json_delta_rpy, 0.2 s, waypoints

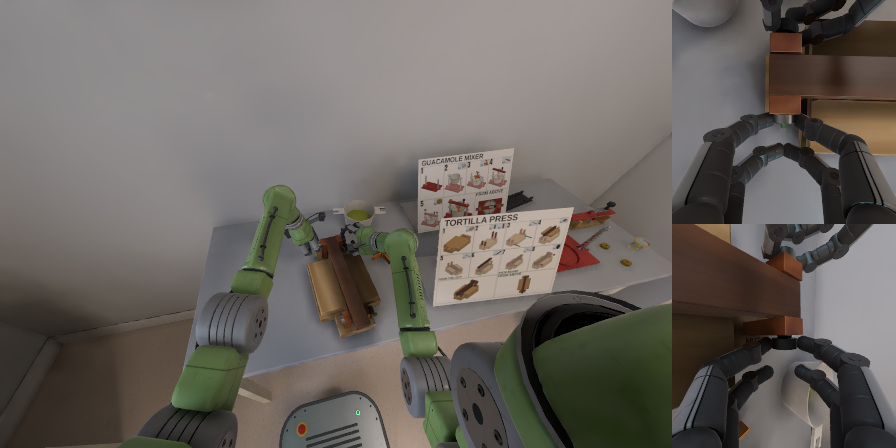R 602 -174 93, 68 38 -63, 66 6 75, 25, tips 18 -19 147, 18 22 146, -18 20 146, -18 -21 146. L 590 -44 92, 3 -31 -95, -100 -9 0, 17, tips 19 16 146, 18 -17 146, -18 -5 142, -18 5 142. Base. Camera 111 -18 729, 66 -15 -74, -22 -98 0

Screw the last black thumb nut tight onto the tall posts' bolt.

{"right": {"position": {"x": 0.4, "y": 0.3, "z": -0.2}, "rotation": {"roll": -1.2, "pitch": 11.9, "yaw": -0.1}, "grip": 0.14, "thumb": {"thumb_x": 0.0, "thumb_y": 7.3, "thumb_z": -2.5}, "index": {"index_x": 0.0, "index_y": -9.1, "index_z": -3.0}, "middle": {"middle_x": 0.0, "middle_y": -10.0, "middle_z": -3.0}, "ring": {"ring_x": 0.0, "ring_y": 10.0, "ring_z": -3.0}}, "left": {"position": {"x": 0.1, "y": 0.1, "z": 0.5}, "rotation": {"roll": -0.1, "pitch": 0.0, "yaw": 0.0}, "grip": 0.01, "thumb": {"thumb_x": 0.0, "thumb_y": -19.0, "thumb_z": -9.0}, "index": {"index_x": 3.0, "index_y": 32.0, "index_z": -17.0}, "middle": {"middle_x": 0.0, "middle_y": 16.8, "middle_z": -9.1}, "ring": {"ring_x": 0.0, "ring_y": -16.0, "ring_z": -9.0}}}
